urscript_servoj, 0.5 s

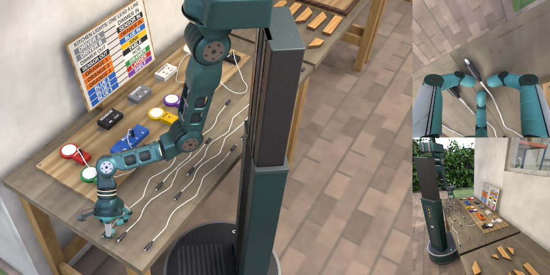R joints -14 5 81 39 -75 102, 400 147 -2, 0 0 -100, -9 -100 0, 24, tips 0 -20 136, 18 10 136, -18 10 136. Torso joints 833. Base. Camera 185 1076 1346, -7 -70 -71, -100 9 1
servoj([-0.2366, 0.0918, 1.4105, 0.6849, -1.3165, 1.7798])
rq_move(213)
set_thumb([0.000, -0.020, 0.136])
set_index([0.018, 0.010, 0.136])
set_middle([-0.018, 0.010, 0.136])
set_torso([0.833])
set_base([0.000, 0.000, 0.0000])

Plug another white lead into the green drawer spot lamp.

servoj([-0.2343, 0.0887, 1.4166, 0.6846, -1.3225, 1.7818])
rq_move(232)
set_thumb([0.000, -0.014, 0.136])
set_index([0.012, 0.007, 0.136])
set_middle([-0.012, 0.007, 0.136])
set_base([0.000, 0.000, 0.0001])
